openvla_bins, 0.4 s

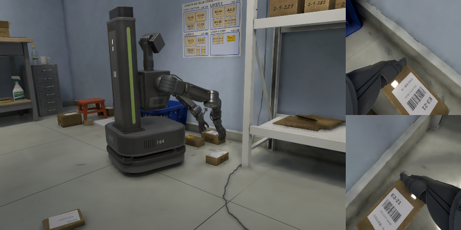R 346 135 1999, -25 47 84, 72 68 -16, 18, tips 52 78 71, 26 105 94, 5 111 101, -17 105 96, -38 90 82. L 294 122 2058, 70 68 -20, 21 -47 -86, 17, tips 51 -78 71, 26 -105 95, 5 -110 101, -17 -105 96, -37 -89 83. Base. Camera 673, -3 -97 -22

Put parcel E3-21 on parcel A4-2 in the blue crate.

128 127 128 128 128 128 69 133 125 130 129 131 126 128 135 125 127 131 126 127 129 127 128 127 128 128 128 128 69 133 132 130 128 124 126 128 120 124 128 126 126 127 126 126 128 128 128
